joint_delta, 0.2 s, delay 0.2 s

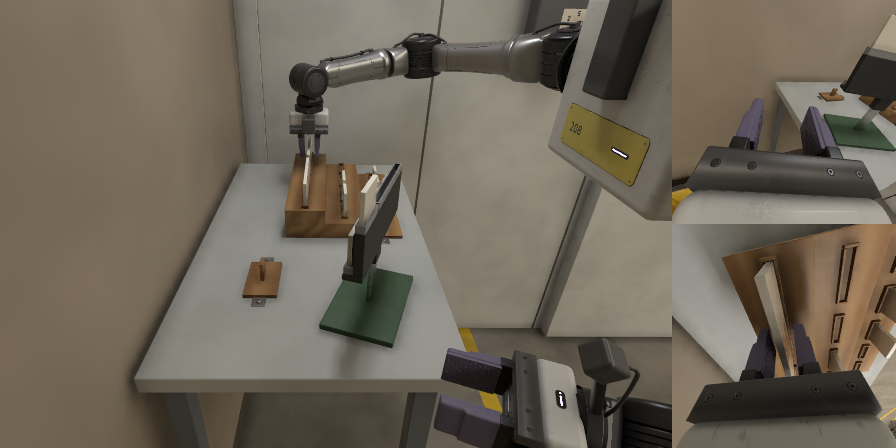R joints 79 56 -87 87 85 -84 121, 565 -386 108, 0 1 -100, -100 0 0, 26. L joints -31 37 20 131 82 -15 141, 399 367 143, 94 -35 1, -35 -94 0, 48. Torso joints 322. Base. Camera 523 624 474, -3 -87 -50, -100 2 2

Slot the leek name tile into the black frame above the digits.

R498500500500499502500474
